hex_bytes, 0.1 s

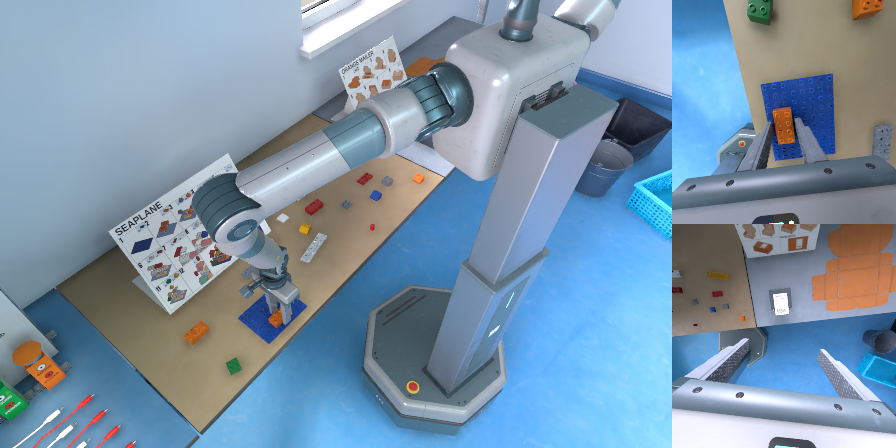R 510 618 1472, 0 100 0, 81 0 59, 128. L -157 1140 688, 0 100 0, -77 0 64, 41. Base. Camera 1168, 0 74 67, 100 0 0

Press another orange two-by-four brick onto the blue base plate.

80080080080080080000085C84A78F800800800AD3800800800
